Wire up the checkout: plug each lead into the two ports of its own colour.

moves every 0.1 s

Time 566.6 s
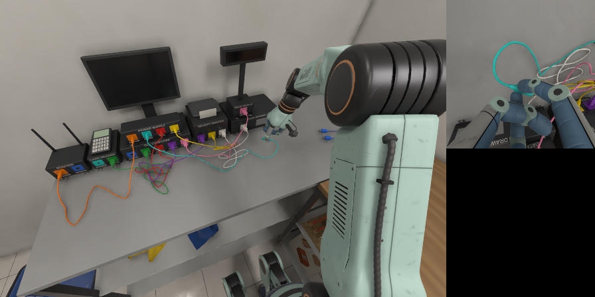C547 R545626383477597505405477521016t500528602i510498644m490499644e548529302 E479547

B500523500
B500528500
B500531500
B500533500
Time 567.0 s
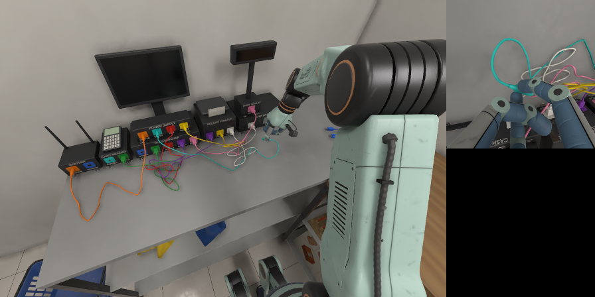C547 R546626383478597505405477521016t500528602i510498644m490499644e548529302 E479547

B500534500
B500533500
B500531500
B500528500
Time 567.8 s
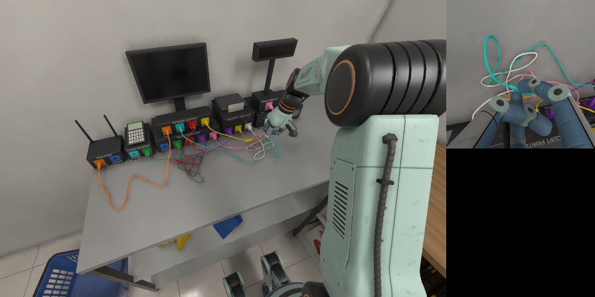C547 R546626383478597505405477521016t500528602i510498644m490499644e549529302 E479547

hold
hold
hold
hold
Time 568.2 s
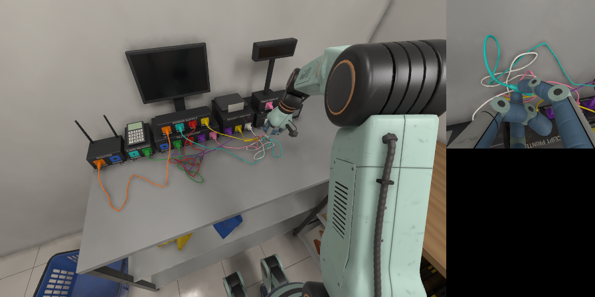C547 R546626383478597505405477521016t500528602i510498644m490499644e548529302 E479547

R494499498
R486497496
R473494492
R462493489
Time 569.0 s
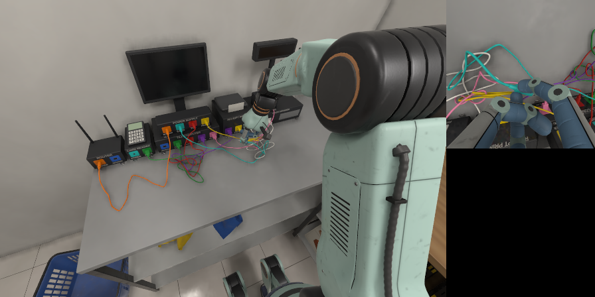C547 R518622375478597505405477521016t500528602i510498644m490499644e539524294 E479547

R449499483500500500500
R449499483
R449499483
R449500483
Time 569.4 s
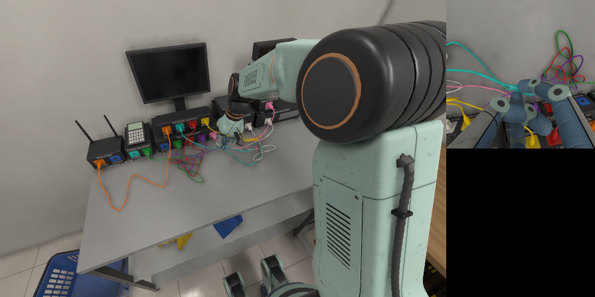C547 R496622367478597505405478521016t500528602i510498644m490499644e533522290 E479547

R449500483500499500500
R449500483
R449500483
R450500483
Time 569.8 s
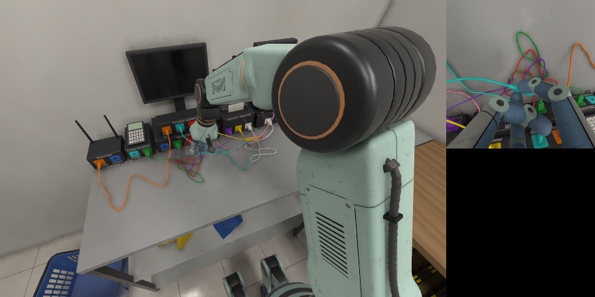C547 R474622360479598505405478520016t500528602i510498644m490499644e526523289 E479547

R450500483
R449500484
R449501483
R449501484
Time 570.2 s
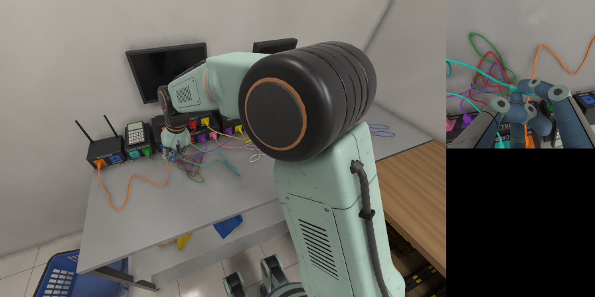C547 R452622353479598505405478520016t500528602i510498644m490499644e517527290 E479547

R449503485
R449505486
R448508487
R450512489
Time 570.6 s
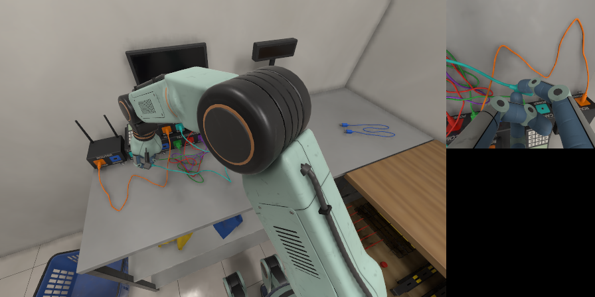C547 R429624347479598505405478521016t500528602i510498644m490499644e505534291 E479547

R451516492
R454519496
R461520499
R470518500
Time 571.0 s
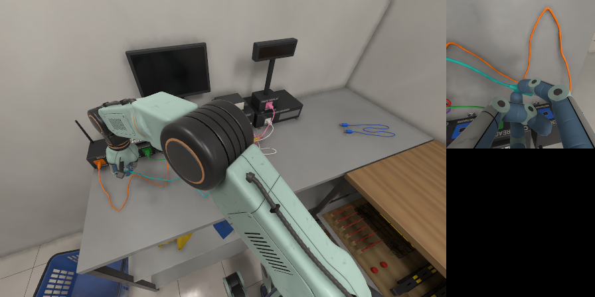C547 R410632344479598504405478521016t500528602i510498644m490499644e492547294 E479547

R481512501
R489508501500501501500
R497505505501509501500
R503504508501517501500
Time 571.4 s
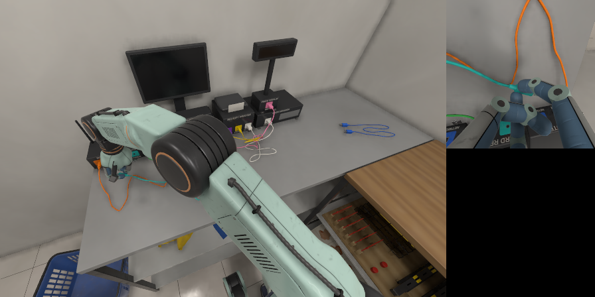C547 R404636345478597506406477526016t500528602i510498644m490499644e487553295 E479547

R506503511501525501500
R507504514501531501500
R505504516501533501500
R503505516501532500500
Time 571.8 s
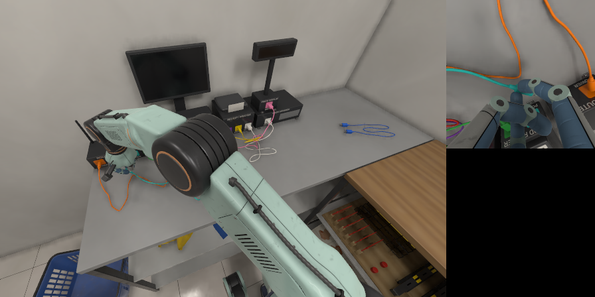C547 R407637351481597516426476562016t500528602i510498644m490499644e487553295 E479547

R500504515501532500500
R498504515501532501500
R497504516501527501500
R496504515501520500500
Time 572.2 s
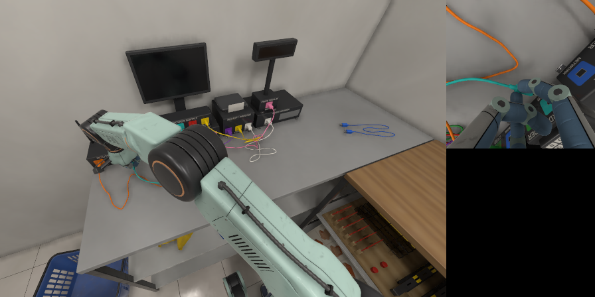C547 R406639358489597523460475588016t500528602i510498644m490499644e483560296 E479547

R496503513501511500500
R497502509
R499501505
hold
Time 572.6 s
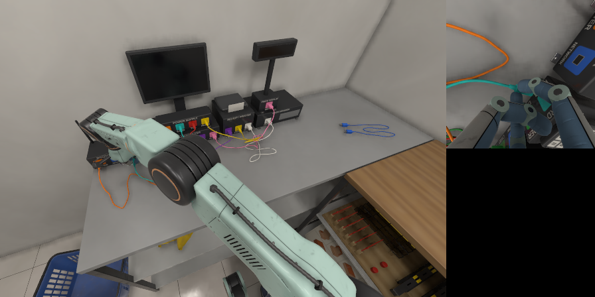C547 R405640362491597524469474592016t500528602i510498644m490499644e481567298 E479547

hold
hold
R498499505501499500500
R497499510501498500500
R497500510501498500500
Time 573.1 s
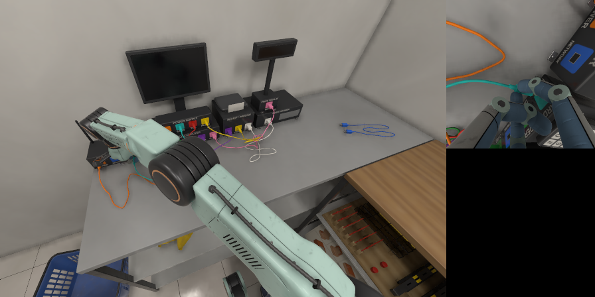C547 R405640365491596525468473591016t500528602i510498644m490499644e480569299 E479547

R498500507
R498500505
R498500504
R498500504
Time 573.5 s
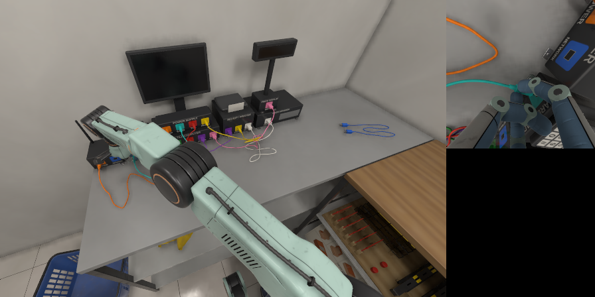C547 R404640367491596526467473590016t500528602i510498644m490499644e479573300 E479547

R499500504
R499501504
R499500504
R499500504501500500500
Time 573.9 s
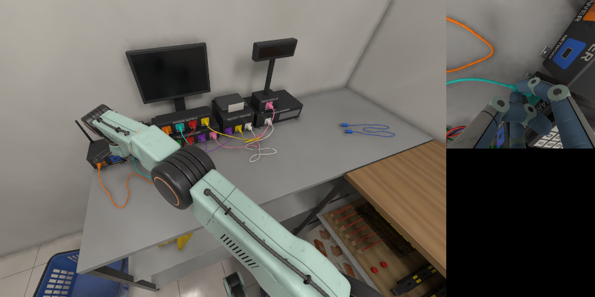C547 R403640368491596526467473590016t500528602i510497643m490497644e479577301 E479547

R499500504
R499500503501500501500
R499500502
R500499501501500500500
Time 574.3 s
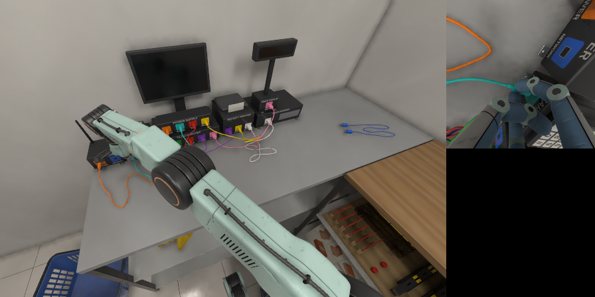C547 R403640369490596526467472590017t500528602i510496643m490496643e479577301 E479547

hold
hold
R499500502
R499500503501500501500
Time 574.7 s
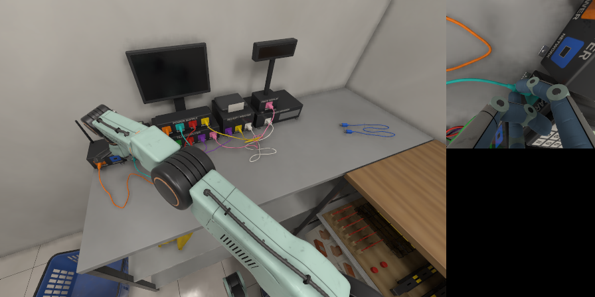C547 R403640369491596527467472590017t500528602i510496643m490496643e478577301 E479547

R499501503
R499500503
R499501503501500500500
R500501503
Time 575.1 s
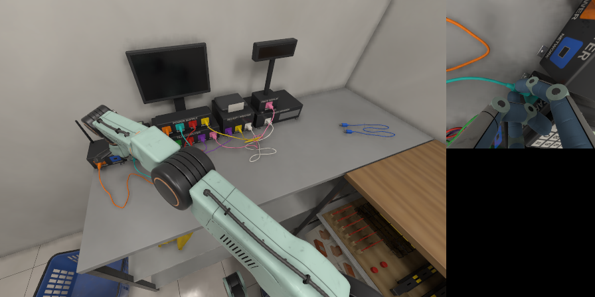C547 R403640370490596528467471590018t500528602i509495643m490494643e478577301 E479547

R501500504
R501499504502500501500
hold
R499499503
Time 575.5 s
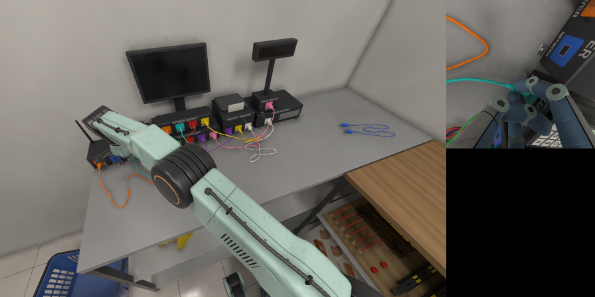C547 R403640370490595529467469589018t500528602i510494642m490494643e479575300 E479547

R497500503
hold
hold
R501500503
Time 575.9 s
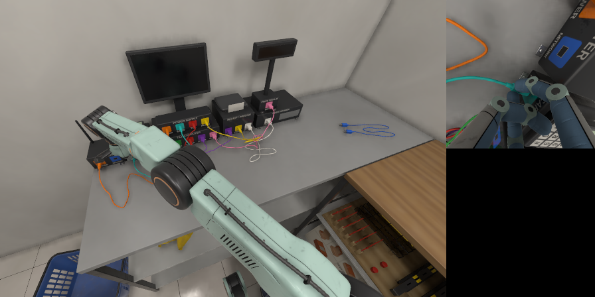C547 R402640370490595529467469589018t500528602i510494642m490493643e478576300 E479547

R501500504
R501500504501500500500
R500500503503500501500
R500499501505500502500
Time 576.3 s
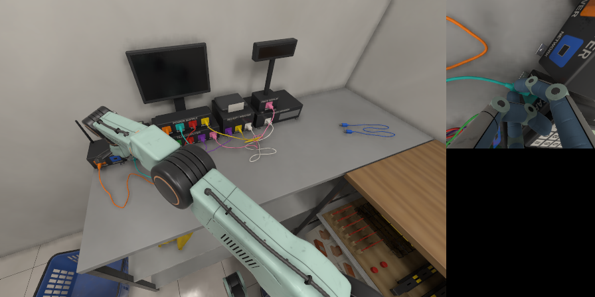C547 R403640370489595530467468589019t500528602i510494642m490493642e479574300 E479547

R500499500506500502500
R501499500505500502500
R501499500503500501500
R500499500
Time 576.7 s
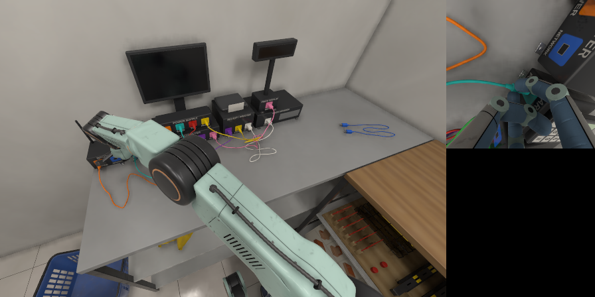C547 R403640370487592536468462587018t500528602i510494642m490494643e481567298 E479547

hold
hold
Ri499503499m501503499
Ri512507499m488507499
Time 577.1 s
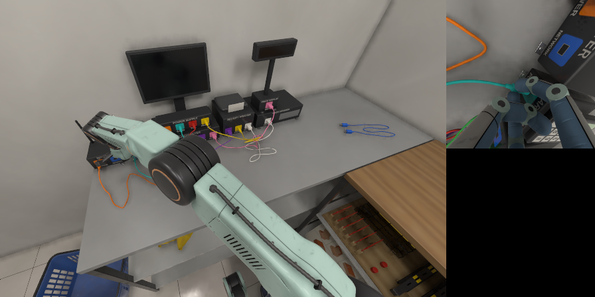C547 R403640370487592536468461587018t500528602i510495642m490495642e481567298 E479547

hold
Ri512507498m488507498
Ri510510503m490511503
Ri504510505m496510505
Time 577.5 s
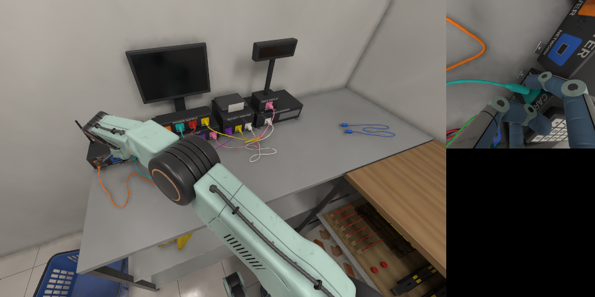C547 R403640370487592537468461587035t500528602i523505642m476505642e481567298 E479547

Ri500508505m500508505
Ri498505503
Rm503502501
Ri499501501m504504501
Ri499501500m505505501
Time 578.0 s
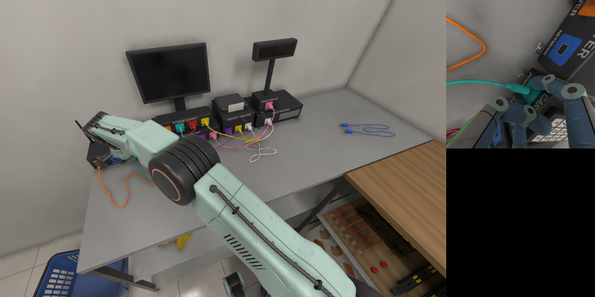C547 R403640370487592537468461587036t500528602i522512646m478511646e481567298 E479547

Ri499500500m505505501
Rt500488520i497499500m502500500
R500496498500499500500t500455541
R501493496500497499500t500458538
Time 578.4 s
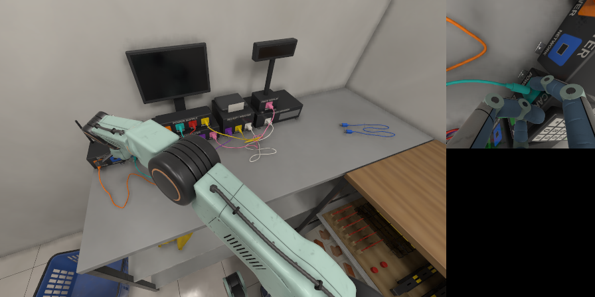C547 R403639370487592537468461586025t500515623i520511647m481512647e481566298 E479547

R502492495500490494500t500463523
R501494496500482489500t500483508
R500495496501478487500
R501496496502476486500
